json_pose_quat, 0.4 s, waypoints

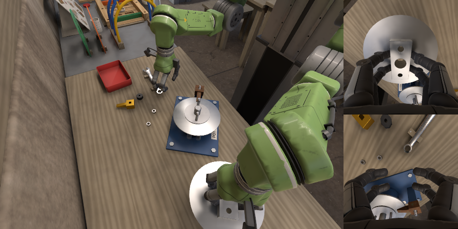R 396 -148 914, 1 0 -100, -84 -54 -1, 47, tips 18 -32 131, 18 32 131, -18 32 131, -18 -32 131. L 473 317 975, 0 0 -100, 78 -62 0, 35, tips 19 25 146, 18 -26 146, -18 -26 146, -18 25 146. Base. Camera 631 332 1416, -29 -52 -80, -88 48 0
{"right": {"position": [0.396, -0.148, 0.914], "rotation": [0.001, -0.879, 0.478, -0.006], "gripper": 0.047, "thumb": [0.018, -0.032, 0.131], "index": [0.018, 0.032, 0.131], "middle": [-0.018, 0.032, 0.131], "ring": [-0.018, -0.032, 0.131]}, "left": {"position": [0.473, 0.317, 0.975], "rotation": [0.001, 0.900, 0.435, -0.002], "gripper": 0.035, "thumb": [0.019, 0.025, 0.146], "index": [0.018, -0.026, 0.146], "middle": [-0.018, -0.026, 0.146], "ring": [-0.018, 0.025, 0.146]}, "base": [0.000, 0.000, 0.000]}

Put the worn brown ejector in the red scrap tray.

{"right": {"position": [0.326, -0.077, 0.959], "rotation": [0.002, -0.594, 0.805, -0.002]}, "left": {"position": [0.473, 0.317, 0.978], "gripper": 0.020, "thumb": [0.019, -0.011, 0.128], "index": [0.019, 0.027, 0.110], "middle": [-0.017, 0.027, 0.110], "ring": [-0.017, -0.026, 0.113]}}
